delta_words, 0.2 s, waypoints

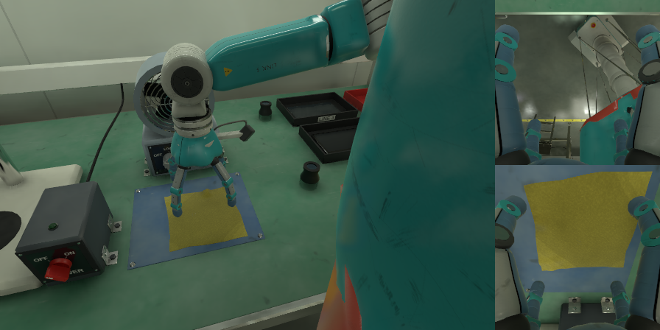R -86 341 367, -1 100 -1, -50 -1 -87, 119, tips 0 -67 124, 66 0 124, 0 66 124, -66 0 124. L -224 -123 80, 0 100 0, 50 0 87, 126, tips 0 73 123, 73 0 123, 0 -73 123, -73 0 123. Camera 409, 0 62 79, 100 0 0

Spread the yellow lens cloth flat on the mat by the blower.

R left 2 down 7 away 1 close 18t500512502i482500503m500482503r518500503 L right 0
